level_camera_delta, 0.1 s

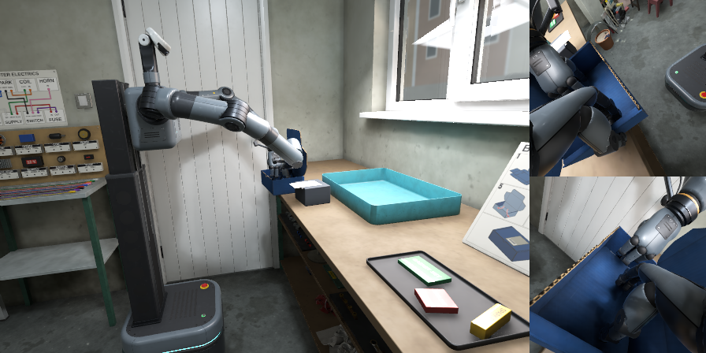R 87 374 1349, 8 100 3, -21 -1 98, 83, tips 17 -3 123, 28 97 125, 6 96 124, -13 40 67. L 18 359 1473, -9 94 32, -21 -33 92, 11, tips 15 -28 122, 24 -55 121, 6 -56 120, -14 -43 57. Base. Camera 1192, -1 23 97, 100 6 0

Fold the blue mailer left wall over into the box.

R497517501502499501485t503517502i500495501m500500500r500500500 L501489502492499499501t502497501i501493502m500493504r500503510 B500500500
